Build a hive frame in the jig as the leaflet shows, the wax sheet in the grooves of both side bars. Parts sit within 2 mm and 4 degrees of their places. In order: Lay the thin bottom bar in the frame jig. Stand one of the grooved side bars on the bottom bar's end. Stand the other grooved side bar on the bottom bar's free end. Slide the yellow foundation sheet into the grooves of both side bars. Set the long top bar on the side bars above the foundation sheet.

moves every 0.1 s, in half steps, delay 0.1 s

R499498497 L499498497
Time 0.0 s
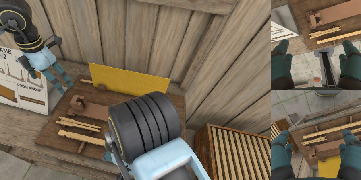C551 R507593268500600500412500547112t519434631i519566631m481566631r481434631e532550197 L436595334500600500589500453112t519566631i519434631m481434631r481566631e369551297

B503498499
B511493496
B522487492
B533481488
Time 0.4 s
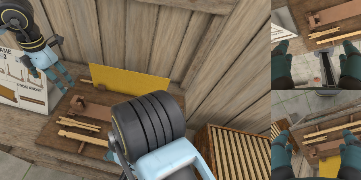C551 R511592269501600500412501548112t519434631i519566631m481566631r481434631e537550198 L440594336501600500588499452112t519566631i519434631m481434631r481566631e376551300

B540476485
B545473483
R501500496 B547472483
B547472483
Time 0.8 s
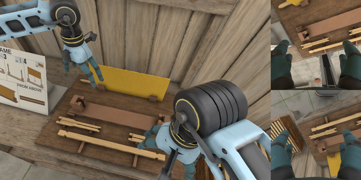C551 R535593276500600499415500552112t519434631i519566631m481566631r481434631e555550203 L468595346500600500586500448112t519566631i519434631m481434631r481566631e399551313

B543474484
B536478486
B528483490
L491498497 B518490494
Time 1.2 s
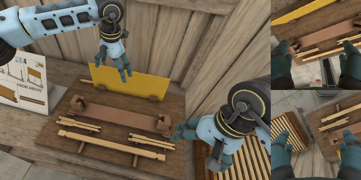C551 R555593280500600500417500556112t519434631i519566631m481566631r481434631e572550206 L491595353499600500583500445112t519566631i519434631m481434631r481566631e420551322

hold
L488498498
hold
hold
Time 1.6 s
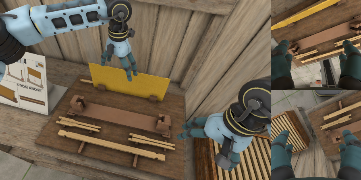C551 R555592280501600500417501556112t519434631i519566631m481566631r481434631e574550207 L491594353500600500583500445112t519566631i519434631m481434631r481566631e422551324

hold
hold
hold
hold
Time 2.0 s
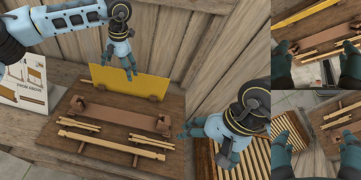C551 R557593281500600499417500556112t519434631i519566631m481566631r481434631e574550207 L493595354500600500583500444112t519566631i519434631m481434631r481566631e422551324

hold
hold
hold
hold
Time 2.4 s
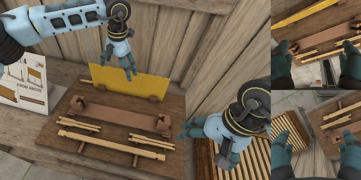C551 R556592281500600500417500556112t519434631i519566631m481566631r481434631e574550207 L492595354500600500583500445112t519566631i519434631m481434631r481566631e422551324

hold
hold
R497504497 L497504497
R499518497e499520504 L497518497e504520500
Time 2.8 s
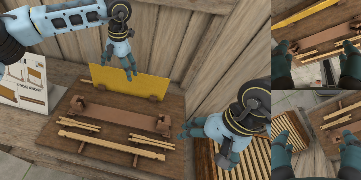C551 R556593281500600500417500556112t519434631i519566631m481566631r481434631e574550207 L492595354500600500583500444112t519566631i519434631m481434631r481566631e422551324

R499538497e499538504 L498538499e504540500
R498554499e499554504 L498554499e504556500
R498562499e500562504 L498562499e504562501
R498562499e501560503 L499562497e504562501
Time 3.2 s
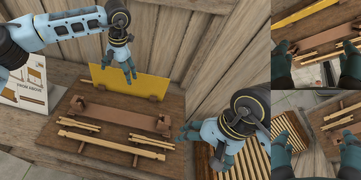C551 R556600281500600500417500556112t519434631i519566631m481566631r481434631e574557207 L492603354500600500583500444112t519566631i519434631m481434631r481566631e422559324

R499552497e499556504 L497552497e504556500
R499534497e499540504 L499534497e505542498
hold
hold
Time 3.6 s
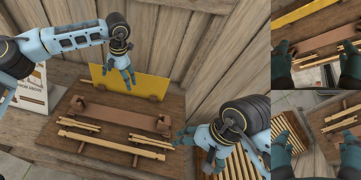C551 R556607281500600500417500556112t519434631i519566631m481566631r481434631e574564207 L492609354500600500583500445112t519566631i519434631m481434631r481566631e422566324

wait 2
R496500499
R485504501502496507500
R459510506508488520500
R422518514513478539500e505514498
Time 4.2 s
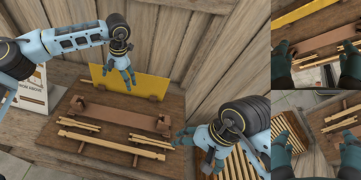C551 R555608281498600500417499555112t519434631i519566631m481566631r481434631e574565207 L492610354500600500583500444112t519566631i519434631m481434631r481566631e422566324

R381518522522468561500e507516494
R343508527533464583500e510524491
R315484532545468604500e514536486
R308448536554480618500e516542480
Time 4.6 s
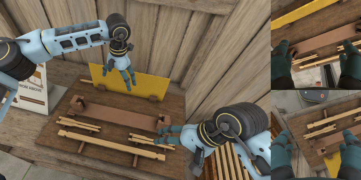C551 R539610284471596507414471541112t519434631i519566631m481566631r481434631e575567207 L492610354500600500583500444112t519566631i519434631m481434631r481566631e422566324

R321412545560500627500e517548478
R361384560559524628500e517548472
R418380577551552621500e517556472
R484402590535578609500e514552469
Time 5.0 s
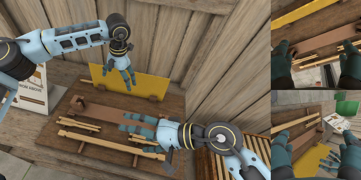C551 R506596293416544532459410516112t519434631i519566631m481566631r481434631e578575203 L492610354500600500583500444112t519566631i519434631m481434631r481566631e422566324

R542448594512598590500e513556464
R582512584486606567500e509552465
R599574562460602545500e508548467
R596626529442588525500e504538467
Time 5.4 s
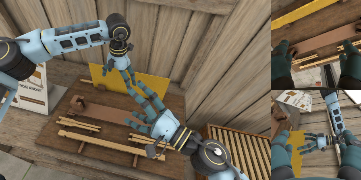C551 R511586309432502574514402516112t519434631i519566631m481566631r481434631e579582197 L492610354500600500583500444112t519566631i519434631m481434631r481566631e422566324

R576652496429570512500e505534470
R553654471428552503500e501526475
R531634456434534499500e500520483
R515604454450520497500
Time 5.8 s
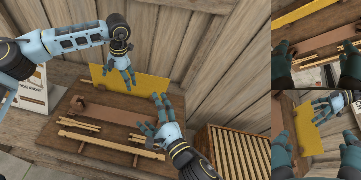C551 R524609310464527589533414540112t519434631i519566631m481566631r481434631e580587193 L492610354500600500583500444112t519566631i519434631m481434631r481566631e422566324

R504564467467510496500 L496498499
R501532481
R499512491492502499500
hold
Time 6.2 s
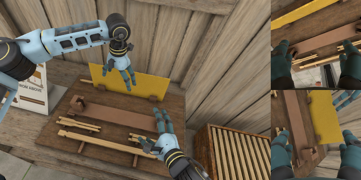C551 R526620305470543585534422552112t519434631i519566631m481566631r481434631e580588192 L492610354500600500583500444112t519566631i519434631m481434631r481566631e422566324

R498500499
hold
Lt500497500i500504500m500504500r500496500
L490500505500492500500t500488500i500512500m500512500r500488500
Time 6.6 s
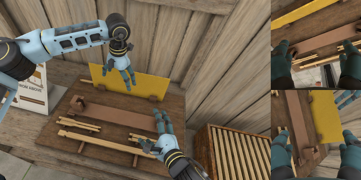C551 R526621305470544584535423553112t519434631i519566631m481566631r481434631e580588192 L492610354500600500583500444112t519566631i519434631m481434631r481566631e422566324

L478498513500482500500t500488500i500512500m500512500r500488500
L457496529500464500500t500489500i500511500m500511500r500489500
L437494545500448500500t500489500i500511500m500511500r500489500
L421494558500432500500t500489500i500511500m500511500r500489500
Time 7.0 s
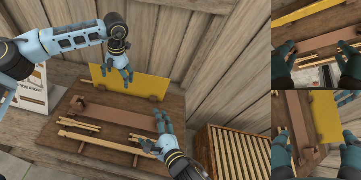C551 R526621305470544584535423553112t519434631i519566631m481566631r481434631e580588192 L488609356500600500589500455090t519553631i519447631m481447631r481553631e419566324

L409494567500424500500t500489500i500511500m500511500r500489500
L406494570500418500500t500489500i500511500m500511500r500489500
L404494569502416501500t500489500i500511500m500511500r500489500
L407496568502416501500t500489500i500511500m500511500r500489500
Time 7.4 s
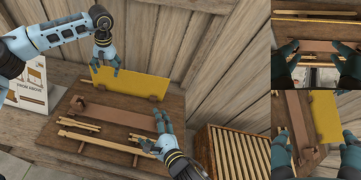C551 R526621305470544584534423553112t519434631i519566631m481566631r481434631e580588192 L474608367500600499600499495064t519539631i519459631m481459631r481541631e411567325

L410498565502416501500t500488500i500512500m500512500r500488500
L413504562500418500500t500489500i500512500m500512500r500488500
L417508559499418502500t500494500i500511500m500511500r500489500
L419512558499418502500t500496500i500506500m500506500r500494500
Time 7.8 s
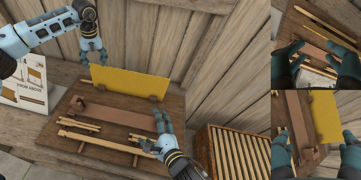C551 R526621305470544584534423553112t519434631i519566631m481566631r481434631e580588192 L460609378501600500591500541037t519526631i519472632m481472632r481528632e406568325

L422514556501416503500t500496499i500505499m500505499r500495499
L424516555502418501500t500498500i500502500m500502500r500498500
L427522552502418501500
L438542546502424501500e505514504
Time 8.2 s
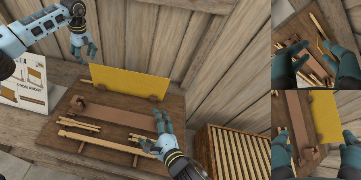C551 R526621305470544584534423553112t519434631i519566631m481566631r481434631e580588192 L448611388500600499563500577028t519522631i519477631m481477631r481523631e405570325

L449568539502432501500
L464590527502444501500
L479606518502456501500
L491608507500470500500
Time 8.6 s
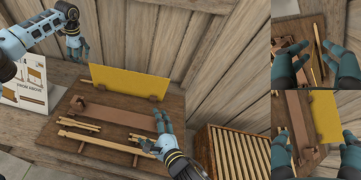C551 R526621305470544584534423553112t519434631i519566631m481566631r481434631e580588192 L440622394500600500531500595029t519522631i519478632m481478632r481523632e405575326

L497604501
L503596499500492500500
L504590495
L504574495
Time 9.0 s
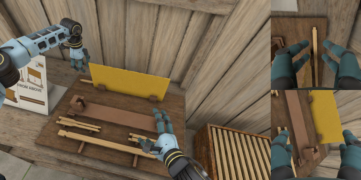C551 R526621305470544584534423553112t519434631i519566631m481566631r481434631e580588192 L439639395500600499521501598028t519522631i519478632m481478632r481523632e404581327

L504554495
L501532496
hold
hold
